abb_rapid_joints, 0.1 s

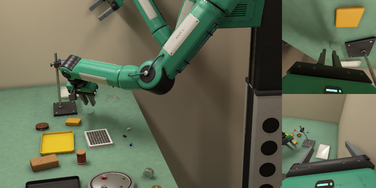R joints 16 0 36 127 34 -99 131, 547 -399 1201, 80 22 -55, 39 -90 20, 110. L joints 37 5 -48 65 -121 81 102, 572 -51 911, -21 -47 -86, 91 -41 0, 22. Torso joints 870. Camera 403 1699 1610, -2 -93 -36, -100 3 -3
T_ROB_R: MoveAbsJ [15.9,0.3,36.3,127.1,34.0,-99.1,130.8], vmax, fine, tool0;
T_ROB_R: g_MoveTo 110.0;
T_ROB_L: MoveAbsJ [36.6,5.3,-47.8,65.1,-120.6,81.2,102.4], vmax, fine, tool0;
T_ROB_L: g_MoveTo 21.7;
Set_torso [870.3];

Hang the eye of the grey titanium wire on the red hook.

T_ROB_L: MoveAbsJ [36.7,5.1,-47.9,64.8,-120.6,81.1,102.3], vmax, fine, tool0;
